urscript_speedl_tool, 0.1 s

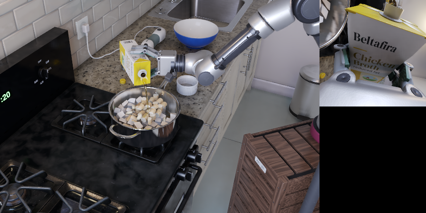R -74 670 1129, -100 3 5, -2 -100 7, 86. Camera 879, 1 61 79, 100 -2 0

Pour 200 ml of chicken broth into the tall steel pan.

speedl(in_tool([0.000, 0.000, 0.000, -0.02, 0.00, -0.16]), a=5)
rq_move(72)
